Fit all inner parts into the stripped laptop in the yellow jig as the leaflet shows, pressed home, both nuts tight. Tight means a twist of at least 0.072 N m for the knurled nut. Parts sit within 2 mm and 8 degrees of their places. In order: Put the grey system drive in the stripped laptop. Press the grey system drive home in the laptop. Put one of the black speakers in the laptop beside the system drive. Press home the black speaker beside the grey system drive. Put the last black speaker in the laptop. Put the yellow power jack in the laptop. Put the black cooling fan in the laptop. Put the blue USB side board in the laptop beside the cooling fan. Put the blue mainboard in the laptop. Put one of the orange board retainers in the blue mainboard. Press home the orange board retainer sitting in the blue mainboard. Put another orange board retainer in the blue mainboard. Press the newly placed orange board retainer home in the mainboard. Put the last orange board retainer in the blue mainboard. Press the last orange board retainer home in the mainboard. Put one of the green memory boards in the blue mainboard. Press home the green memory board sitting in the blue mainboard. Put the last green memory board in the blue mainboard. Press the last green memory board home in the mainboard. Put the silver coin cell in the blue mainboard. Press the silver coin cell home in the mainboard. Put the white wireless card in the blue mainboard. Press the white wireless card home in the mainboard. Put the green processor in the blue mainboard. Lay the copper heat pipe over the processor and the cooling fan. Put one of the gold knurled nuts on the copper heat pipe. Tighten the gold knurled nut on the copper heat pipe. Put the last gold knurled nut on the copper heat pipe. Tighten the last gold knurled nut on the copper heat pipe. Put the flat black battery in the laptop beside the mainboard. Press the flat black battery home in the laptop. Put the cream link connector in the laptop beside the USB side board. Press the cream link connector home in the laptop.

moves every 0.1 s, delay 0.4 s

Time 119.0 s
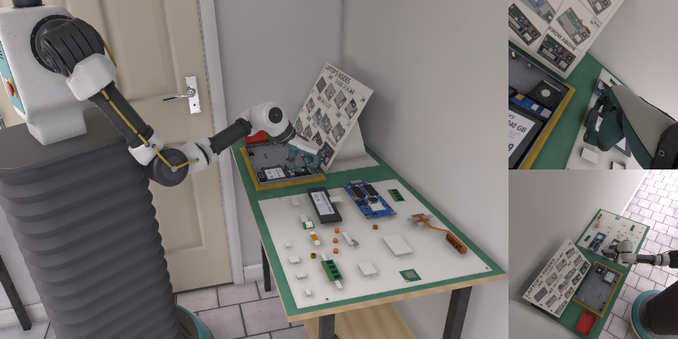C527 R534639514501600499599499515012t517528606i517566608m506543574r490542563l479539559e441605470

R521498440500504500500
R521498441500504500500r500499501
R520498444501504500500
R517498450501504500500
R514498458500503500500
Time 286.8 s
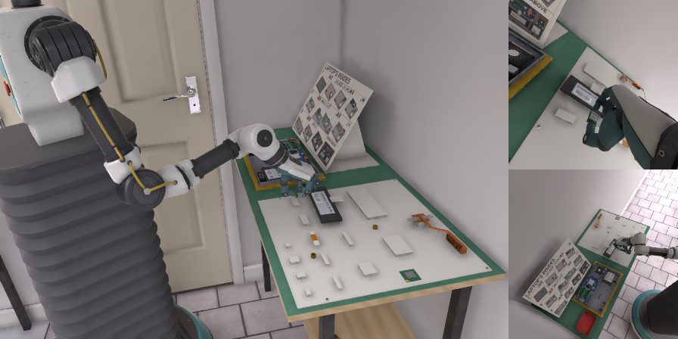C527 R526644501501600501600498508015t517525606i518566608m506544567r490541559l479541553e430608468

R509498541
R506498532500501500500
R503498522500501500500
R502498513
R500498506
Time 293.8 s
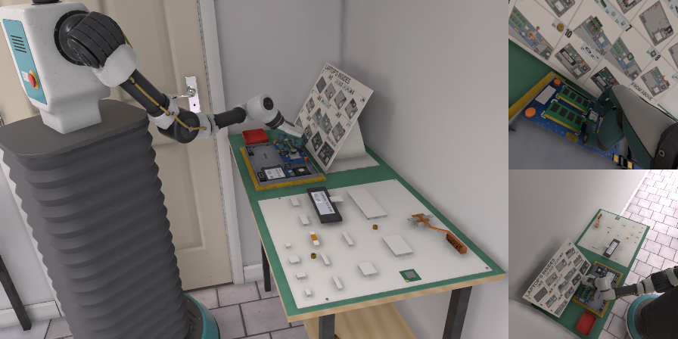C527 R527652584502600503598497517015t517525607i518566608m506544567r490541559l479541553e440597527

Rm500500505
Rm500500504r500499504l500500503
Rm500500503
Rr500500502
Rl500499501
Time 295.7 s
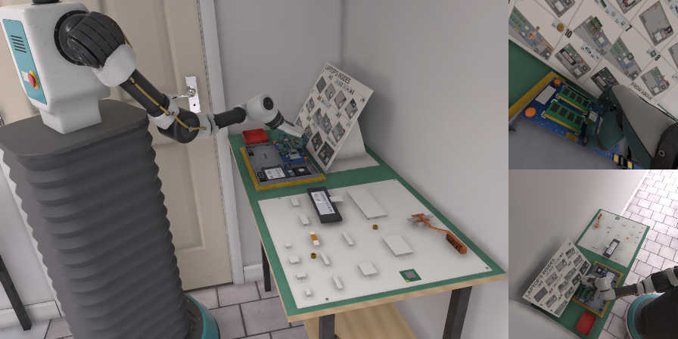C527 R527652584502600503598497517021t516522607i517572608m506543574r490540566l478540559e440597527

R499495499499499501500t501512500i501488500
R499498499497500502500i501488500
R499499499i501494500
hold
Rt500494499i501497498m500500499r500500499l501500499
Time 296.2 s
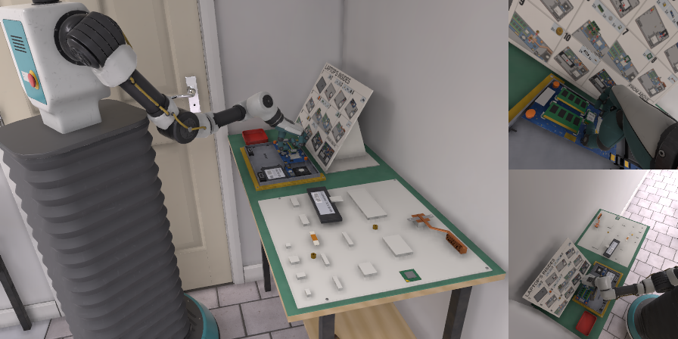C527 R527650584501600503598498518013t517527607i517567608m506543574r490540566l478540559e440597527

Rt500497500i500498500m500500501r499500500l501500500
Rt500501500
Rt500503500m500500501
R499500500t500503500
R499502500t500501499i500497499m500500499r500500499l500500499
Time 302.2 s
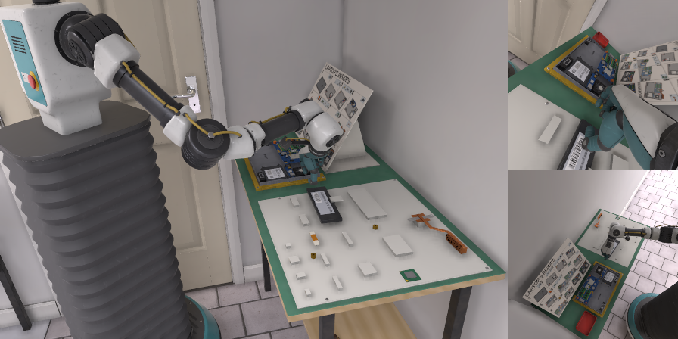C527 R535644514500600501483499598026t516518607i516576607m506544574r490540566l479539559e470586459

B489467499
B488465500
B487463500
B486462500
B486459500
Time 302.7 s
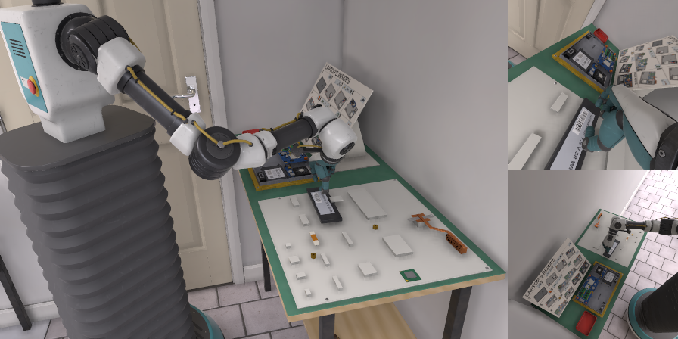C527 R541644501500600501483499598026t516518607i516576607m506544574r490540566l479539559e477586444

B486459500
B485458499
B485457499
B485457500
B485458500
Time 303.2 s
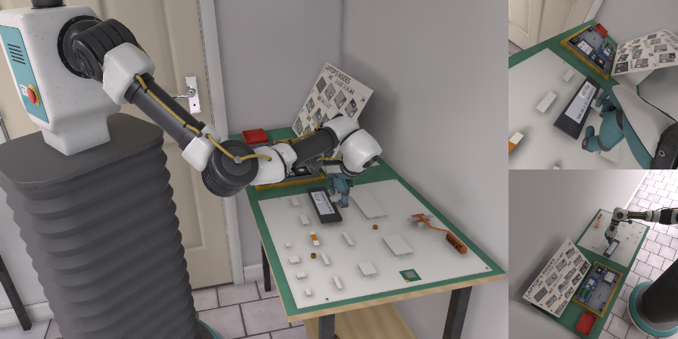C527 R551644481500600501483499598026t516518607i516576607m506544574r490540566l479539559e487586424

B486459500
B486460500
B486461500
B487462499
B488464499
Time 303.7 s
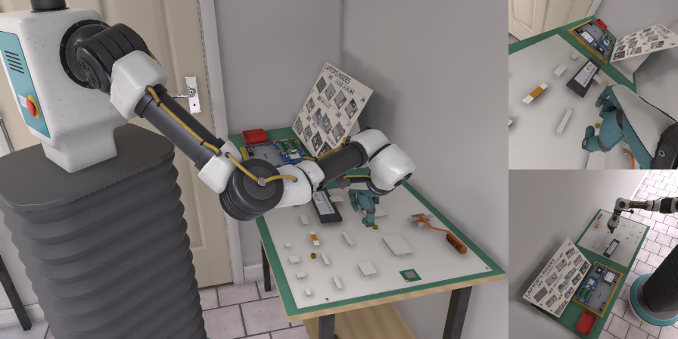C527 R562644459500600501483499599026t516518607i516576607m506544574r490540566l479539559e497586402

B489466500
B489469500
B490472500
B491475500
B493478500
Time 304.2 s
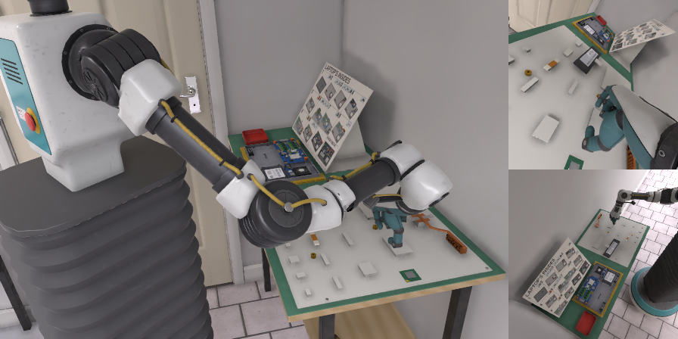C527 R571644439500600501483499599026t516518607i516576607m506544574r490540566l479539559e507586383

B494482500
B495485500
B496489500
B497492500
hold
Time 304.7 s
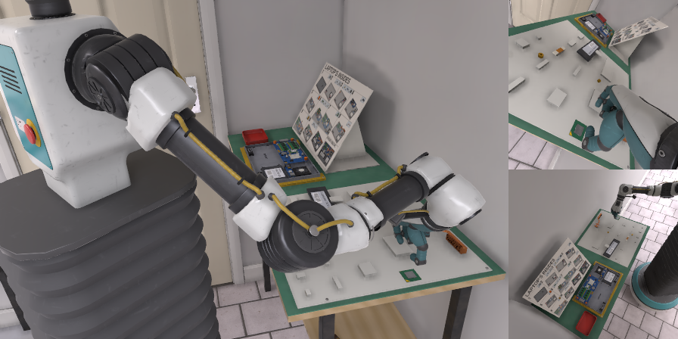C527 R578644426500600501483499599026t516518607i516576607m506544574r490540566l479539559e513586370

hold
hold
hold
hold
hold
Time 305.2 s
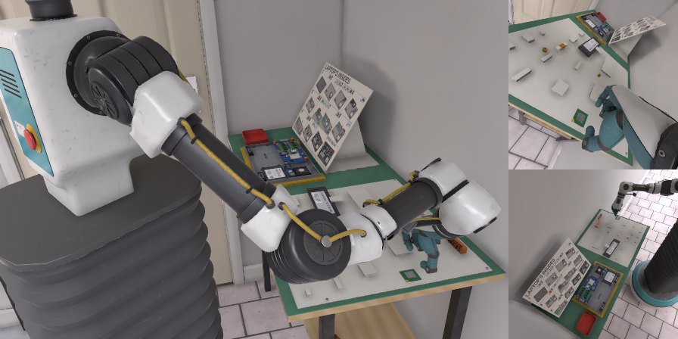C527 R580644422500600501483499599026t516518607i516576607m506544574r490540566l479539559e514586367

hold
hold
hold
hold
hold
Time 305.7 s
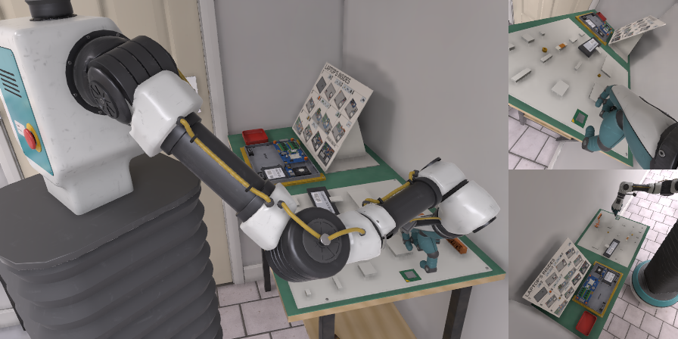C527 R580644422500600501483499599026t516518607i516576607m506544574r490540566l479539559e514586367

hold
R497505501501500500500
R495511503
R494513504502500501500
R495510503
hold
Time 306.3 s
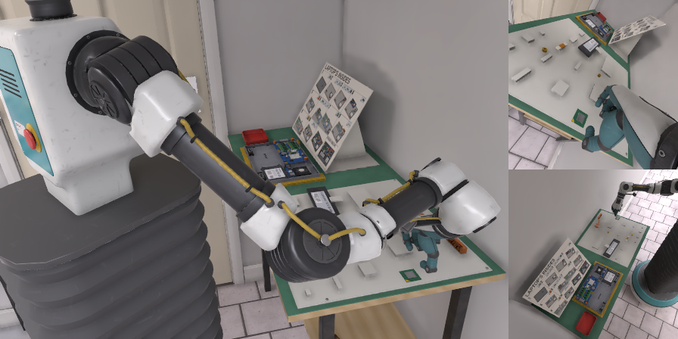C527 R579646422500600502483498599026t516518607i516576607m506544574r490540566l479539559e514587367

hold
R499499500
hold
hold
hold
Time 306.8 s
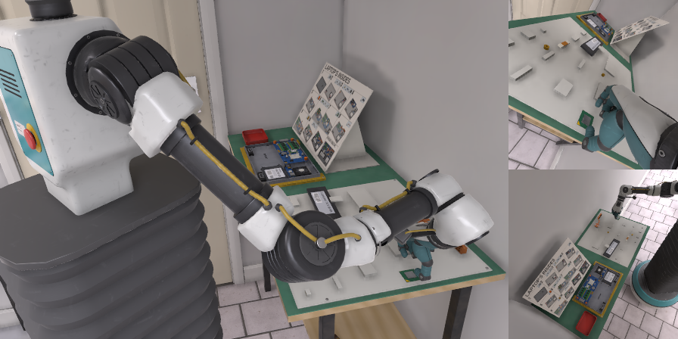C527 R578650423499600503483497598026t516518607i516576607m506544574r490540566l479539559e513588369

hold
R499503500
R499509500
R499512501
R499513501500500499500
R499510501
R498507500
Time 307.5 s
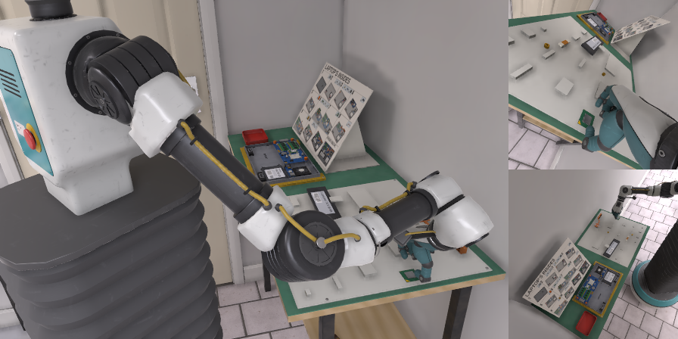C527 R578653423499600503483497598026t516518607i516576607m506544574r490540566l479539559e513589370

R499503500
hold
hold
hold
Rt501504500i501495500
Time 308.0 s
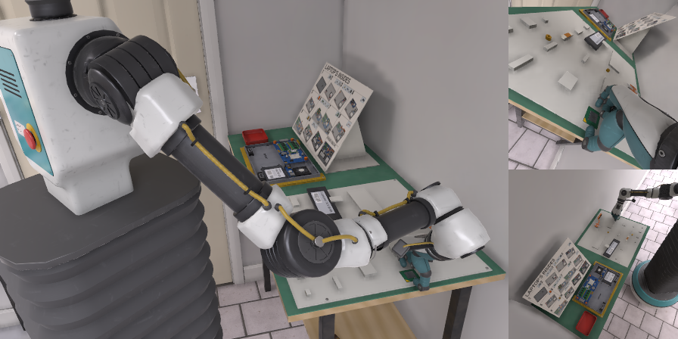C527 R578657423500600503483497598026t516519606i516576607m506544574r490540566l479539559e513590373

hold
hold
Ri500495500
Ri500495500
Rt499498501
Rt500499501i500500501
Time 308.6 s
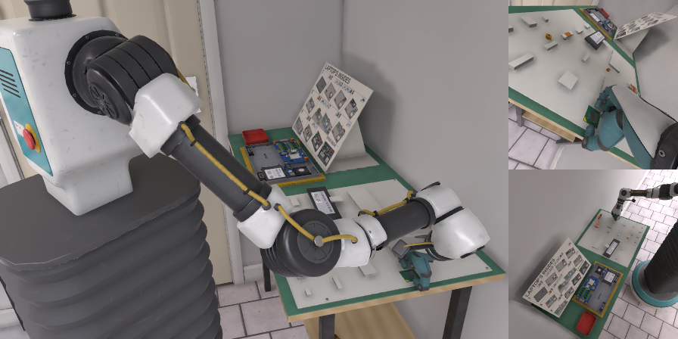C527 R578657423500600503483497598022t517521606i517571607m506544574r490540566l479539559e513590373

Rt500502500i500499499m500500499r500500499l500500499
R498501500t500503500i500499499m500500497r500500497l500500497
Rt500503500i500497499
Rm500500497r500500497
Rm500500497r500500497l500500498
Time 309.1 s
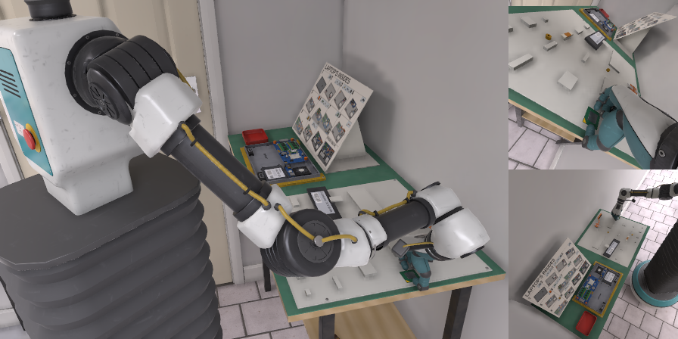C527 R578657423500600503483497598020t517521606i517567607m507544574r490540566l479539559e513590373

Rm500500497l500500498
Rm500500497r500501498l500501498
hold
hold
Rm500500499r499501499l500500499
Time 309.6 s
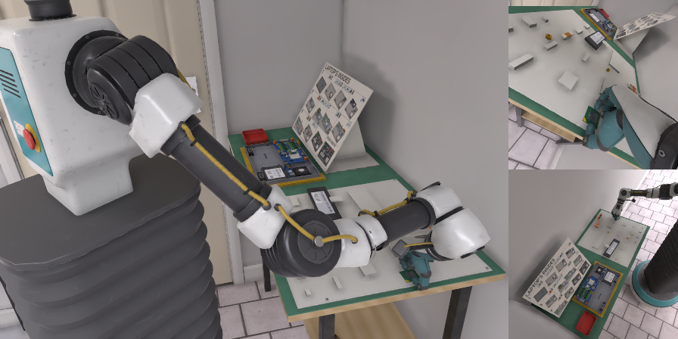C527 R578657423500600503483497598019t517523606i517568608m507544569r490540561l479540555e513590373

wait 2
R498494501
R498486501
R498474502500503500500
R497467506500507500500
R495472515500516500500
R493482524500525500500
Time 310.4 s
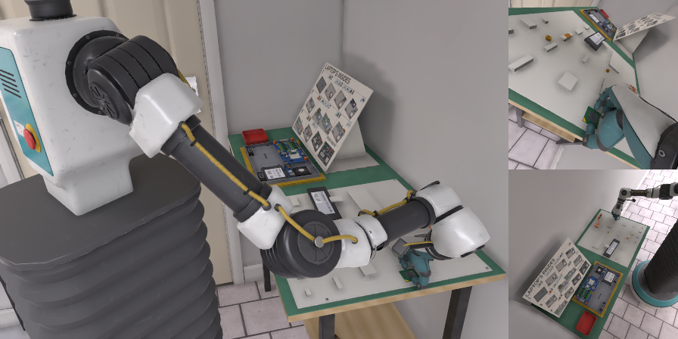C527 R578654423500600503483497599018t517523607i517568608m507544567r490542559l478540554e513590371

R491492532499532501500
R491497536499536501500
R492498536500536500500
R493498533500534500500
R494499528499529500500
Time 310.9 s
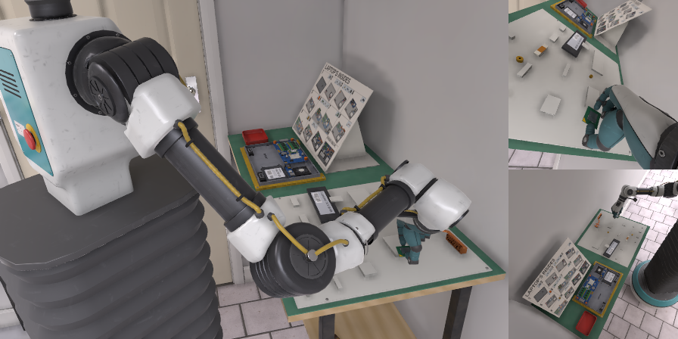C527 R575644432500600502518498598018t517523607i517568608m507544567r490542559l478540554e506593365

R495499522499522500500
R496499514499515500500
R497499509500509500500
R499498504500504500500
hold
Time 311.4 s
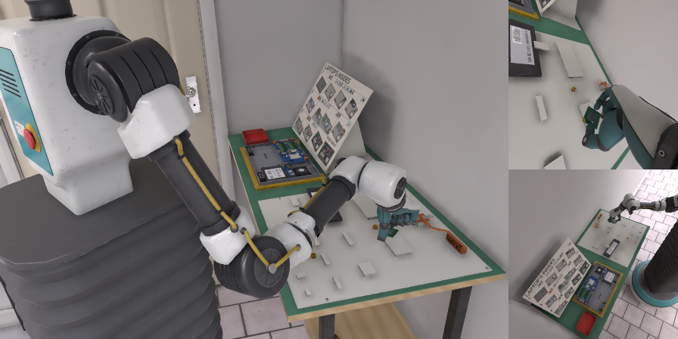C527 R572644448500600501567499574018t517523607i517568608m507544567r490542559l478540554e492605383

hold
hold
R498499501 B500501501
B504505508
B510513522
B517522538
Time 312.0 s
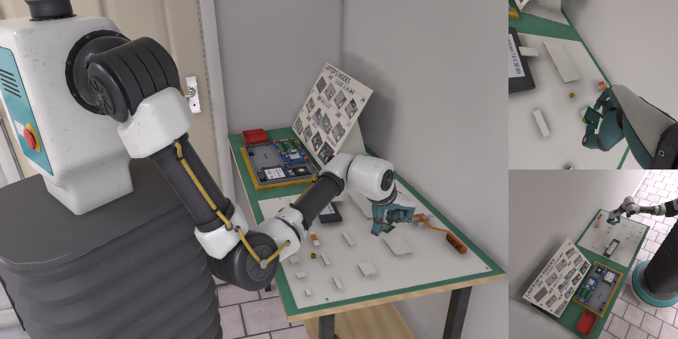C527 R571644450500600501573499568018t517523607i517568608m507544567r490542559l478540554e490607387

B522531552
B527538562
B529542568
B530543570
B528540567
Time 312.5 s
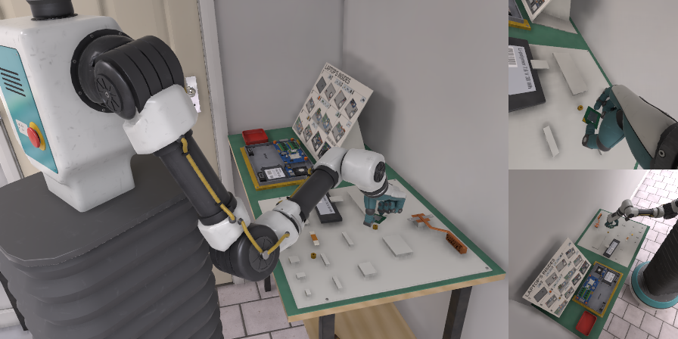C527 R567644469500600501568499574018t517523607i517568608m507544567r490542559l478540554e491607405

B526536561
B522531552
B516522538
B510514524
hold
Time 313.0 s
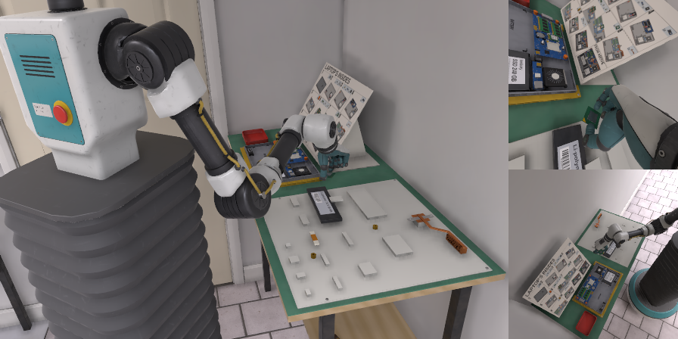C527 R543644532500600501547500588018t517523607i517568608m507544567r490542559l478540554e486607448

hold
hold
hold
hold
hold
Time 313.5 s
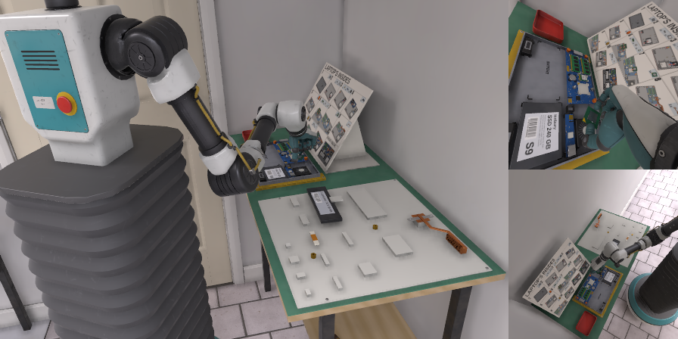C527 R529644553500600501538499593018t517523607i517568608m507544567r490542559l478540554e483607460

hold
hold
hold
hold
hold
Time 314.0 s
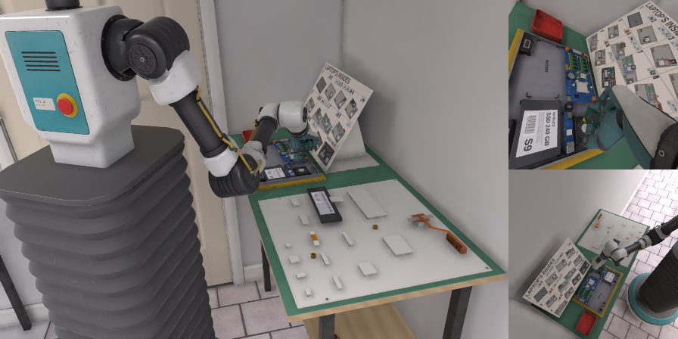C527 R530644552500600501538499592018t517523607i517568608m507544567r490542559l478540554e483607461

hold
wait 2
R499498504500504500500
R498498508501510500500
R497498516501520500500
R497499523501529500500
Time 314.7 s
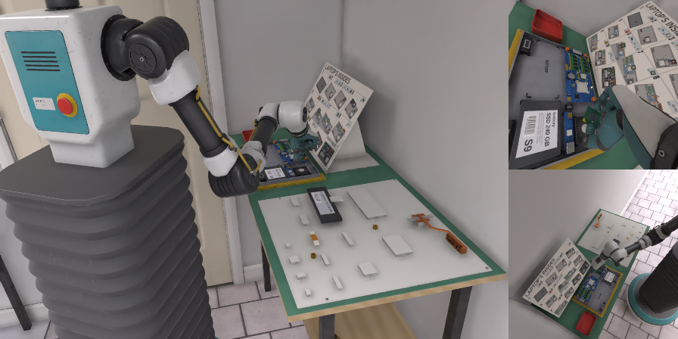C527 R530644552500600501538499592018t517523607i517568608m507544567r490542559l478540554e483607460

R497498529501535500500
R496499531502538500500
R496498530502537499500
R497499526501533498500
R498504520501525499500
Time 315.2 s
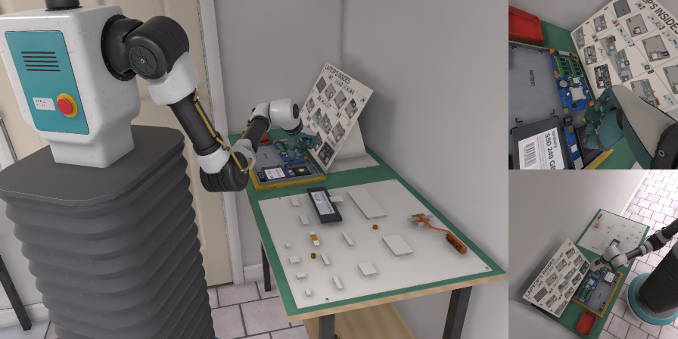C527 R529644560499600502567499574018t517523607i517568608m507544567r490542559l478540554e472607475

R498511513501516499500
R498513506501508499500
R498511501
R499506499
R499501499500500500500
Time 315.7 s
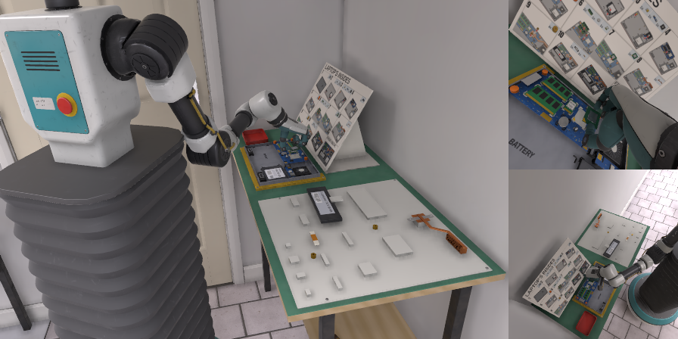C527 R528646574502600504596497526018t517523607i517568608m507544567r490542559l478540554e465600494

hold
hold
hold
hold
hold
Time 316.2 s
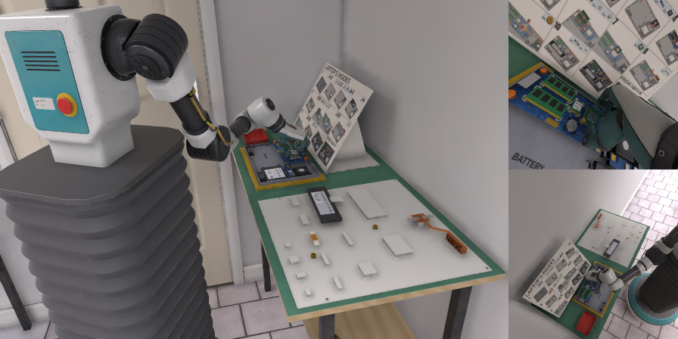C527 R528651575503600505597496522018t517523607i517568608m507544567r490542559l478540554e465599495

R499500499501501500500
R500501498502501500500
R500502498
R499504499
hold
Rt499501499i501497499
R499503499t499500500i500499500
Rt500499501i500501500
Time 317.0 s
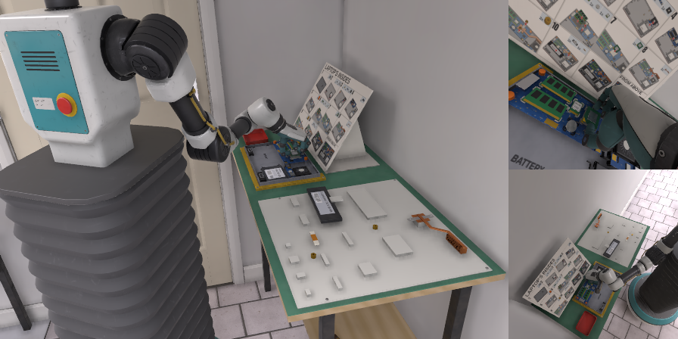C527 R528651574503600507598496521018t517523606i517568608m507544567r490542559l478540554e466599494

Rt500496501i499503500
Rt500495501i500504499
hold
Ri500502500
Rt500496501
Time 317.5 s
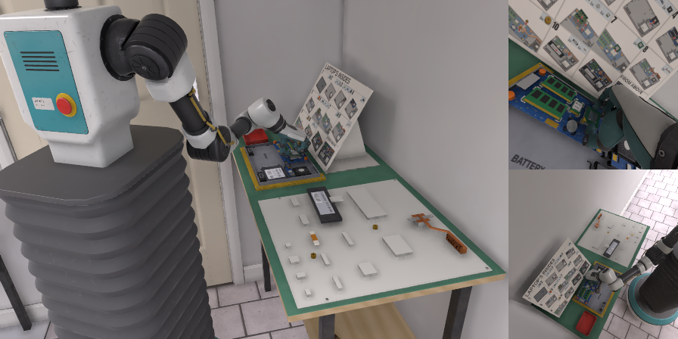C527 R528651575502600507598496521019t517523605i517569608m507544567r490542559l478540554e466599494

hold
Rt500495501
hold
Rt500494501
hold
Rt500494501
Rt500494501
hold
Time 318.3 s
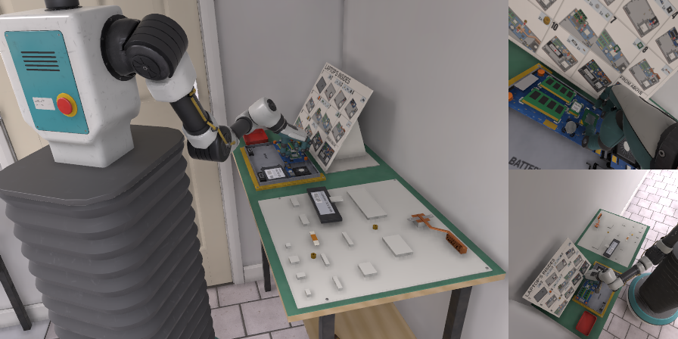C527 R529651574503600507598496521024t517520606i517573608m507544567r490542559l478540554e466599494

Rt500494500
hold
Rt501493500
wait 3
Rt501493499
hold
hold
R495498499
R495490498
R497479493t501497498
R500471485499499499500t500504499i500501500m500500503r500500502l500500502
R501477468498498500500t500506499m500500505r500498503
R502487454498497501500t499505499m500500506r500498504
R503495445497497501500t499503500r500498503l500500502
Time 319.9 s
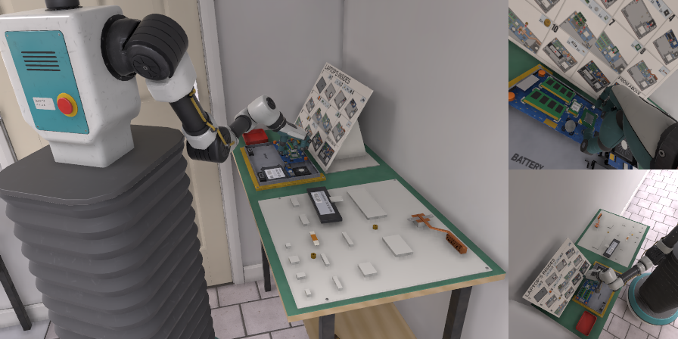C527 R528647574502600507598496521030t518514607i517573608m507544567r490542559l478540554e465600493

R503497446497497501500t499501500m500500503r500500502
R502499454497497501500r500500502
R501499464l501500502
R501498477498499500500r500500502
R500499486r500501501
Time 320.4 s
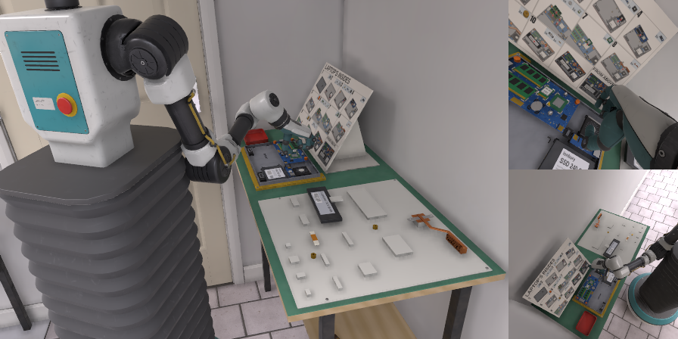C527 R531641548501600502596498527024t517520607i517574608m507544574r490539564l478540557e467608474

R499499494l500499501
hold
hold
Rl501500501
hold
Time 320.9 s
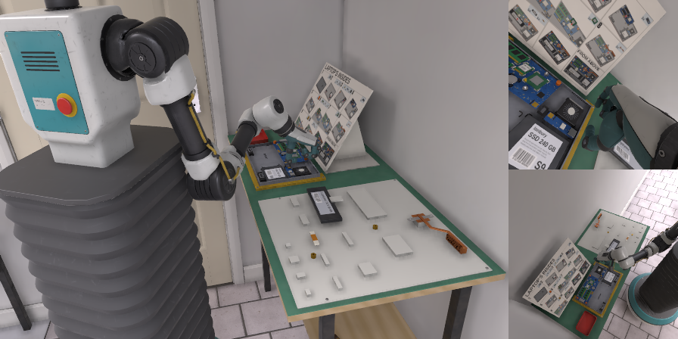C527 R531641538501600500596499528024t516520606i517574608m507544574r490540566l478540559e469610462

hold
hold
R500499501
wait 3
Rt500500501i500501502m500500501
Rt501495508i500508510m499501511
Rt503485515i502520516m498513533
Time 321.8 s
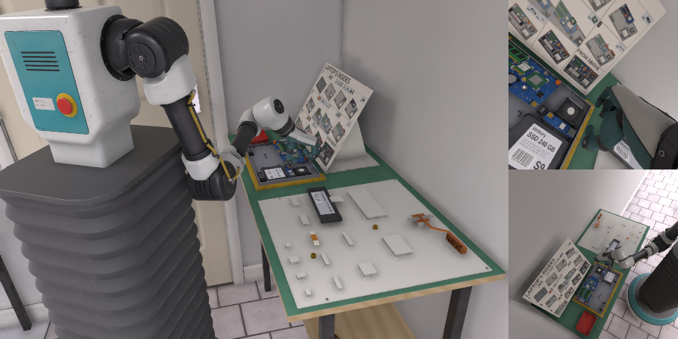C527 R532641539501600500596499528024t516520606i517574608m507544574r490540566l479539560e469610463

Rt501475516i504525514m499541547
Rt498474509i506522506m500554539
Rt498482502i506511501m502544519
Rt497492498i504504499m501527502
Rt499497499m501513499
hold
Ri500501500
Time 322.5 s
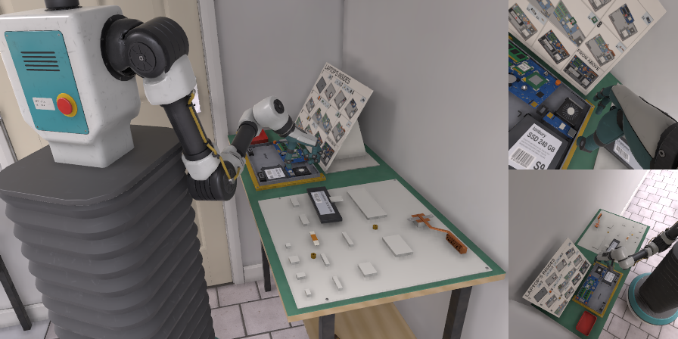C527 R532641539501600500596499528087t517493624i521604625m505587625r490540566l479539560e469610463

hold
B499499499
B496495493
R499498499 B489488484
B482481474
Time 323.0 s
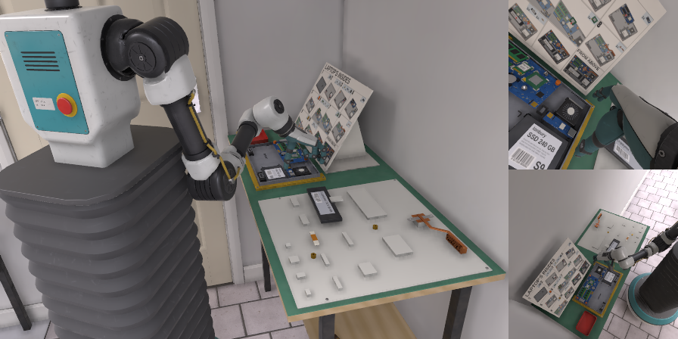C527 R532641539501600500596499528096t515488623i524606624m506606625r490540566l479539560e469610463

B477476467
B475473464
B476474466
B480478470
B487485479
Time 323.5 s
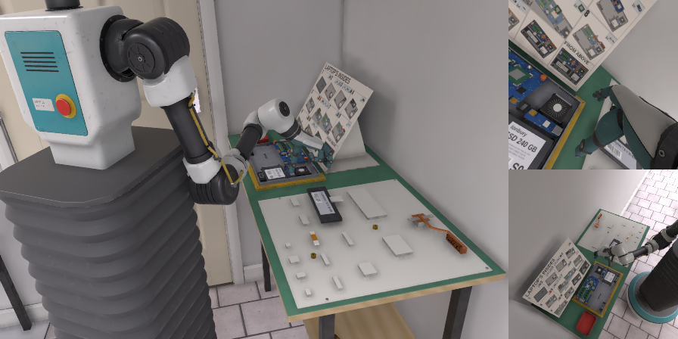C527 R539641525501600500597499523096t515488623i524606624m506606625r490540566l479539560e474610449

B494493490
hold
hold
hold
hold
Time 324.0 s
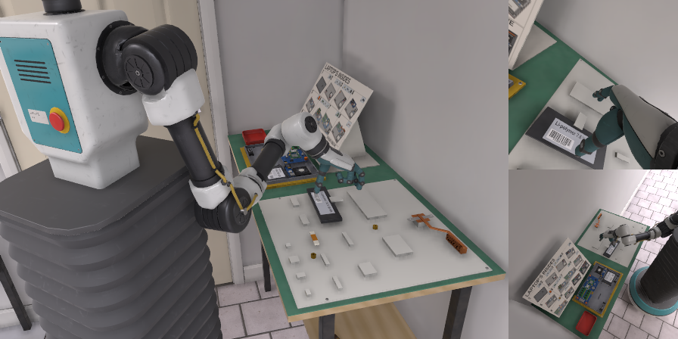C527 R552640495501600501599499512096t515488623i524606624m506606625r490540566l479539560e478610432

hold
hold
hold
hold
hold
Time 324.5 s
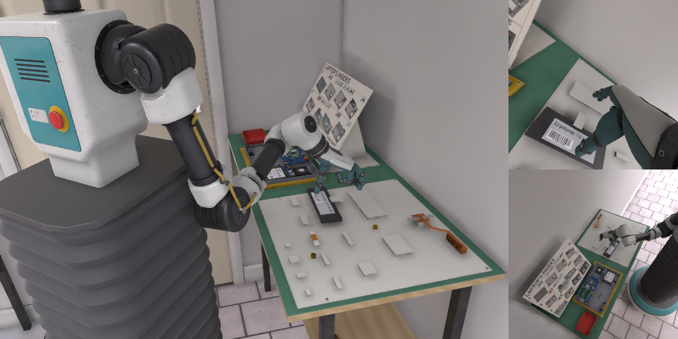C527 R552641497501600500599499512096t515488623i524606624m506606625r490540566l479539560e478610432

hold
hold
hold
hold
R504498495t500517501i500488501m500488500
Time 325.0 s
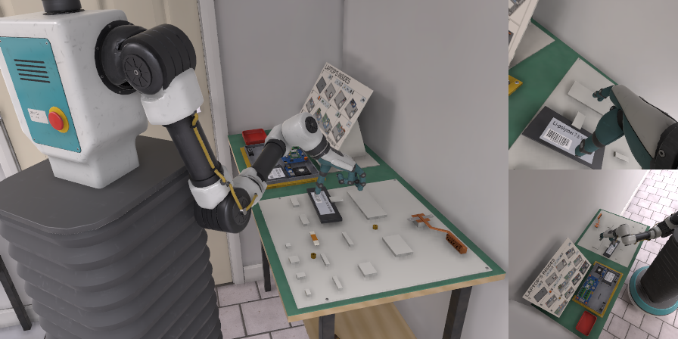C527 R552641496501600500599499512096t515488623i524606624m506606625r490540566l479539560e478610432

R512498489
R524498480500499500500t500515501i500487500m500488500
R534498471t500512500i500489500m500488500
R543498462500498500500t500514500i500488500m500488500
R550497457500498500500t500514500i500488500m500488500
R552497455500498500500t500511500i500488500m500488500
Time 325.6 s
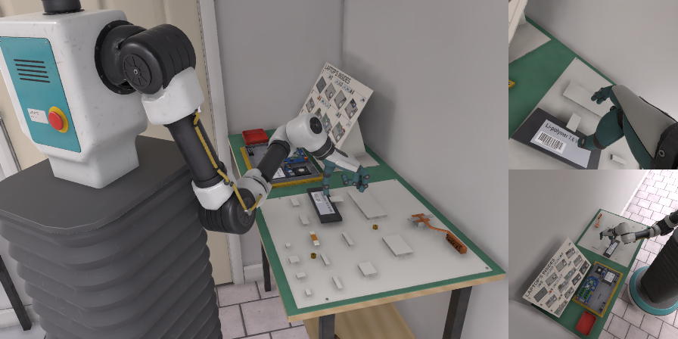C527 R557641492501600500599499513075t515504624i524593625m506594625r490540566l479539560e484609427

R552497455t500509500i500488500m500488500
R550497456500499500500t500508500i500488500m500488500
R550496457500498500500t500500499i500499500m500499500
R547496460t500505499i499497499m500497499r500500498l500500498
R541498465500499499500t500503500i500496500m500495500r500499500l500499500
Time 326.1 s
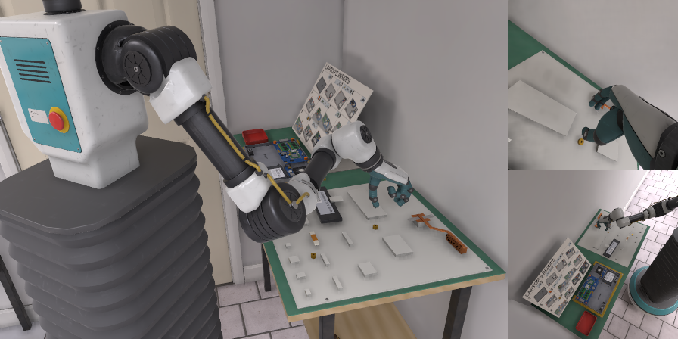C527 R587640468500600500599500516036t515522625i524572626m506574625r490540566l479539560e508595404

R531502473500499499500t500502501i500495500m500495500r500500501
R521507481i500499500m500499500r500500501l500500501
R511510490t500504499i500498499m500498499r500501499l500500499
R503510497t500501500i500499500m500499500r500501500l500501500
R499506501t500505499i500498500m500497500r500500499l500500499
